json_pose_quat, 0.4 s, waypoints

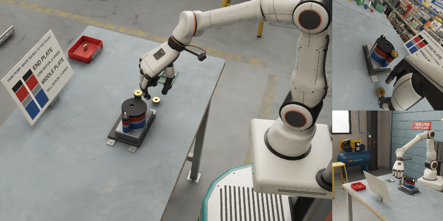R 553 -108 49, 1 0 -100, 87 49 0, 26, tips 21 33 176, 22 99 178, 9 62 105, -14 57 94, -31 55 85. Base. Camera 479 975 1097, 2 -69 -72, -100 -7 4
{"arm": {"position": [0.553, -0.108, 0.049], "rotation": [0.002, 0.503, 0.865, 0.002], "gripper": 0.026, "thumb": [0.021, 0.033, 0.176], "index": [0.022, 0.099, 0.178], "middle": [0.009, 0.062, 0.105], "ring": [-0.014, 0.057, 0.094], "little": [-0.031, 0.055, 0.085]}, "base": [0.000, 0.000, 0.000]}

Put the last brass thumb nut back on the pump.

{"arm": {"position": [0.552, -0.108, 0.023], "thumb": [0.022, 0.034, 0.177], "index": [0.022, 0.098, 0.178], "middle": [0.008, 0.062, 0.104], "ring": [-0.014, 0.057, 0.093], "little": [-0.030, 0.055, 0.085]}}
